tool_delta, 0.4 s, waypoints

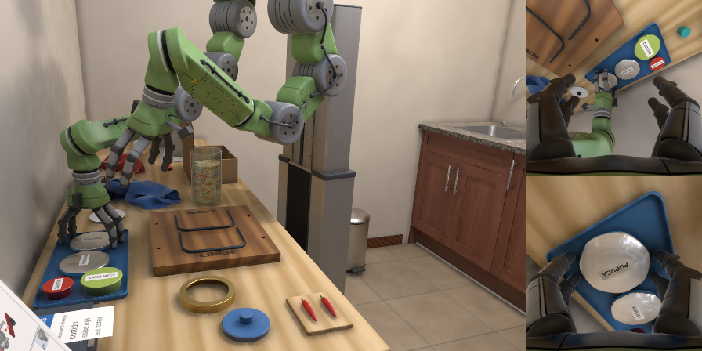R -415 442 924, 0 100 0, 99 0 -15, 111, tips 18 -63 147, 18 64 146, -18 64 147, -18 -64 147. L -253 228 816, -32 94 14, -39 0 -92, 111, tips 18 64 147, 18 -63 147, -18 -63 147, -18 63 147. Base. Camera 460, 1 28 96, 100 -2 0

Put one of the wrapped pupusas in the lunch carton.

R500500504500500500485t500505500i500490500m500491501r500509501 L499500500500500500501t500500500i500500500m500500500r500500500 B501500500
